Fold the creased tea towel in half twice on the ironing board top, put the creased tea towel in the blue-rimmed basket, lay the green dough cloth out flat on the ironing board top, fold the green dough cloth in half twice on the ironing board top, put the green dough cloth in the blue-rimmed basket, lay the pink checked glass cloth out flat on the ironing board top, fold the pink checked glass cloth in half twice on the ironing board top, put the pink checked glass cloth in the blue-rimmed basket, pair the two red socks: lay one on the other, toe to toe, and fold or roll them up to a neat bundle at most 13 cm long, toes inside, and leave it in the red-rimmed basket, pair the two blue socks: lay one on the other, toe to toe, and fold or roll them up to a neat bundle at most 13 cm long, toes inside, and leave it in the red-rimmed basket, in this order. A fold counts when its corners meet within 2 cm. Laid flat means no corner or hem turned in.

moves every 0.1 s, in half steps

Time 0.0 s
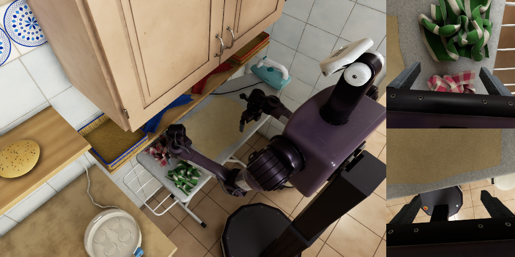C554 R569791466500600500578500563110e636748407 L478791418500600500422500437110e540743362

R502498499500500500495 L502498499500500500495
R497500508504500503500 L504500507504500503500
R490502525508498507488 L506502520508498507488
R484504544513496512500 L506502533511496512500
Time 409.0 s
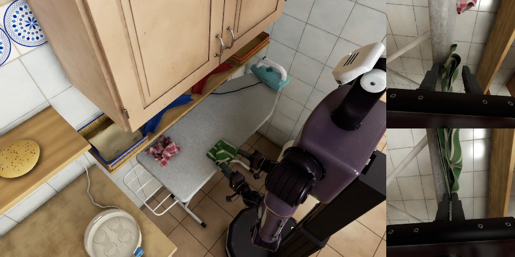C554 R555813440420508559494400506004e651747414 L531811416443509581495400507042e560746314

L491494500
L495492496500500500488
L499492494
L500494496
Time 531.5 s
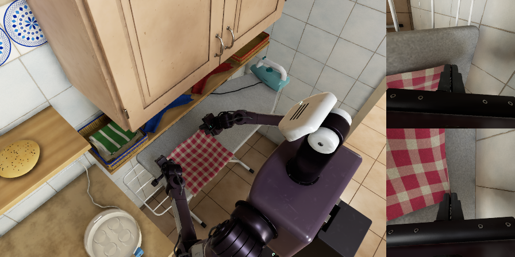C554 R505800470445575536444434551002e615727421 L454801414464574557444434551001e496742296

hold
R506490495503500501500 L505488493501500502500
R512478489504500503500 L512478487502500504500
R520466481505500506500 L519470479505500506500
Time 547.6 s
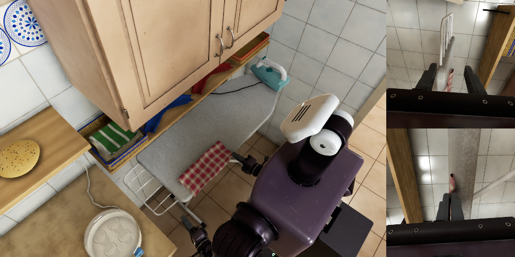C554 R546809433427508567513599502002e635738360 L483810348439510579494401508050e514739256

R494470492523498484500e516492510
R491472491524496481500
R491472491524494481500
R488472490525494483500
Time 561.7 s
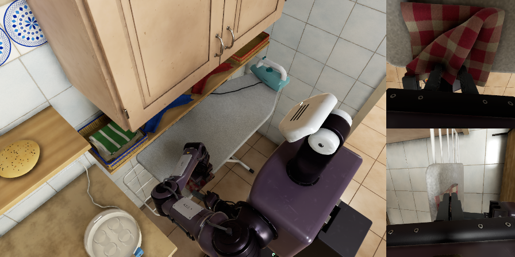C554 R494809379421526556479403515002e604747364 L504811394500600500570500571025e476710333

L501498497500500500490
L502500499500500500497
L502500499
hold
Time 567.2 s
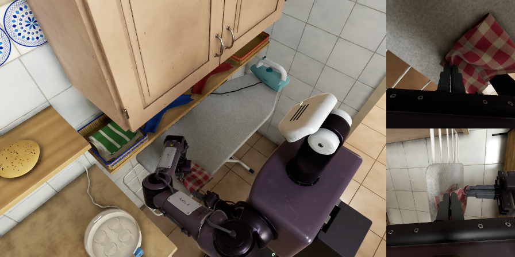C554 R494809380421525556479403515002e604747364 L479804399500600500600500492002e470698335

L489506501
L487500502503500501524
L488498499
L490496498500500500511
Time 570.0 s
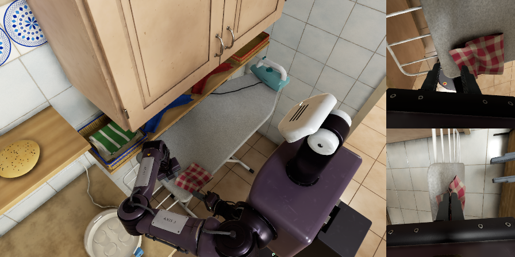C554 R494809379422527556478404515002e605747364 L470788389512599508586485550038e456694315

L500490482504468494500
L500492482505470493500
R504498498 L498492483508470494500
L499492480511470495500
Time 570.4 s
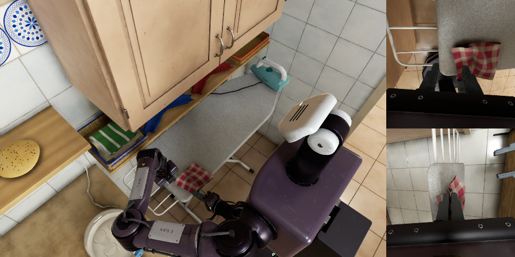C554 R494809379422527556478404515002e605747364 L469787385514598517570478568042e454696305

R504500498500498500500 L501492479511472495500
L501492479511472495500
L501492479512470494500
L502494477512470494500
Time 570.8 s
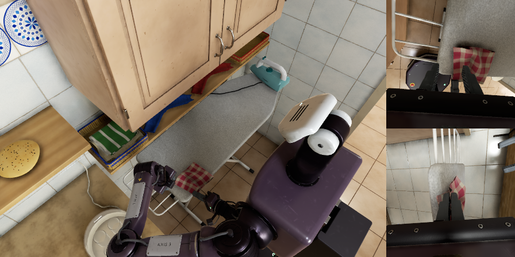C554 R495809379421527555478404515002e605747364 L468785380514595529552468579042e453698291

R504498500 L503494476510470493500
L504494478511470495500
R504500500 L505496479511474495500
L504496487507484496500
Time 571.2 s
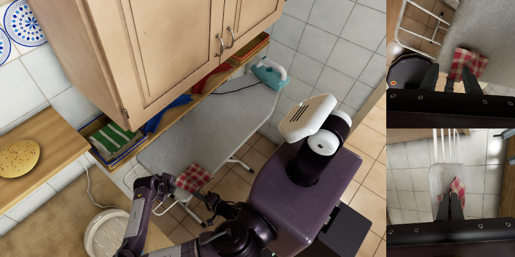C554 R495809379421527556478404515002e605747364 L469784375511592538533460586042e454698279

hold
hold
hold
hold
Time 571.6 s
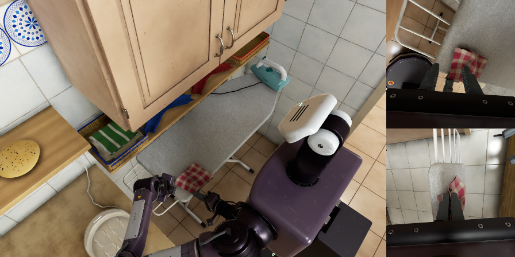C554 R495809379421527556478404515002e605747364 L469784375511591539532460586042e454698277

hold
R504498500
L504500500
hold
hold
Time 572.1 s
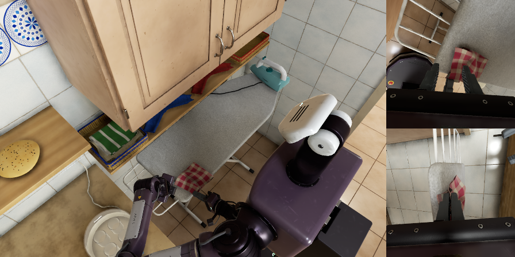C554 R495809379421527556478404515002e605747364 L469785375511591539532460586042e454698277

hold
L503496489505488497500
L505494479511474495504
R505498497 L507494474511470495500e509492453
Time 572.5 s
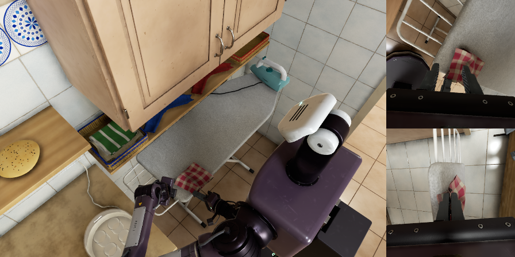C554 R495809379421527556478404515002e605747364 L469784372508589545520455587042e455698272

L508496476511470495500e510492454
R504500500 L510498479516474496500e514494452
L511498481520476499500
L510500479521476503500
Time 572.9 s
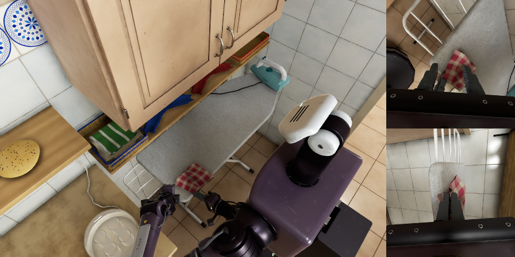C554 R495809379421527556478404515002e606747364 L471784367500583556501444583046e458696261

L511502477522476504500
R504500500 L511504474523478506500
L511508474523478506500
R504500500 L514510475524478503500
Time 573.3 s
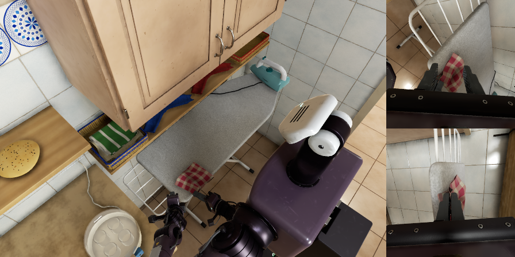C554 R496809379421527556478404515002e606747364 L473785361486572568490430571046e463696251

L513510473524478503500
R504500500499498498500 L512512476523476506500
L512514476523476506504
R504498498500500500500 L513516478525478505500
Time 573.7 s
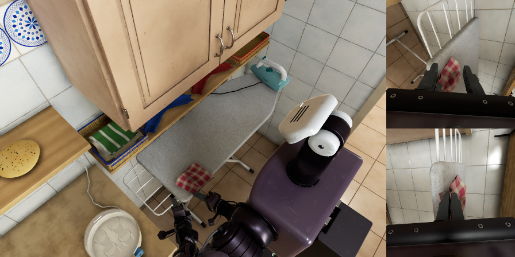C554 R496810379421527555477404515002e607747365 L475789356471558576481419555046e467702249

R502498499 L514516479525478505500
L512520480525480510500
R503500501 L513526482525482514500
R504500500 L515534486523484515500
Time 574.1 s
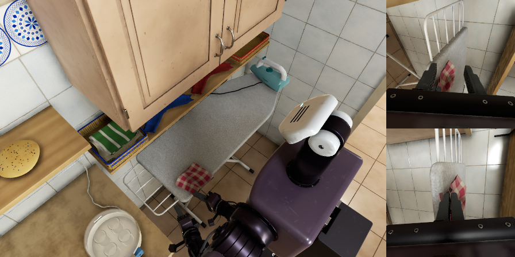C554 R496810379421527555477404515002e606747365 L478794351457540581481409536050e474715251

L517540489523484515500
L518544491523486515500
L518546491523486515504e580572529
L514542493520488512500e586562524
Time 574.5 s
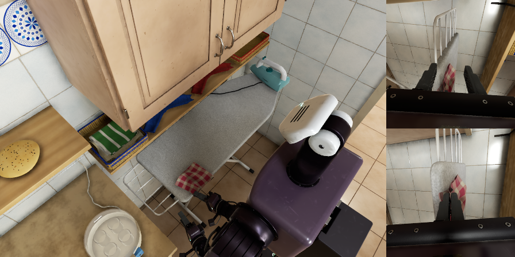C554 R496810379421527555477404515002e606747365 L481805349445520581489402517050e489732258

L514538493514490511500e582548521
R504500500 L512532496511492508500e571536520
L510524497509494504500e558528517
L505514497e534514510
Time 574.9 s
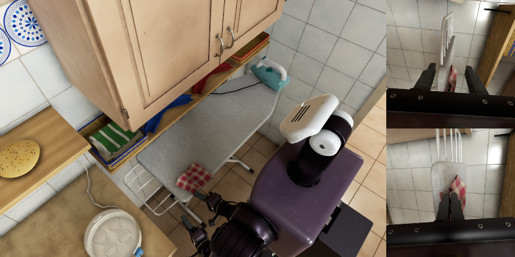C554 R497810379421527555477404515002e606747365 L483811348440511579493401508054e505740262

R502498499 Le510504502
hold
hold
R503502501
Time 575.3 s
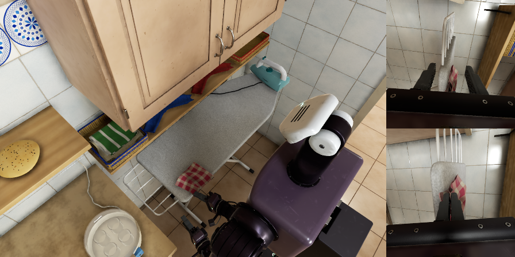C554 R496810378421527555477404515002e606747365 L483811348440511579493401508054e506741262

R505504502500500500510
R504500503500500500507
R502494504500500500512
R501492502
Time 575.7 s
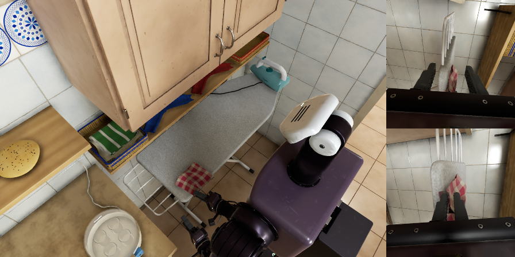C554 R496810379421527555477404515008e606747365 L483811348440511579493401508054e506741262

R500492500
hold
L503498501501500502500
R508498498
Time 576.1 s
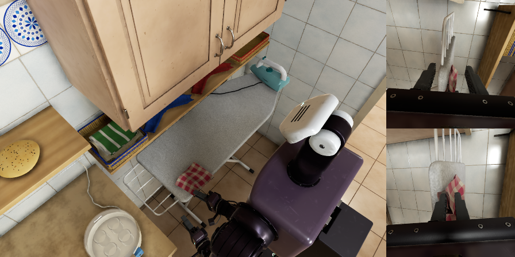C554 R496809379421527555477404515014e607747365 L483811348440510579494401508054e506741262

R512498496
R514498493
R516498492
R518498491
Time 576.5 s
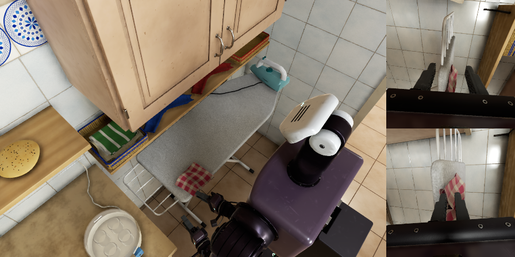C554 R499809377421527555477404515014e609747365 L483811348440510579494401508054e506741263

R521498492
R523496493
R528496493
R532496497e522498513
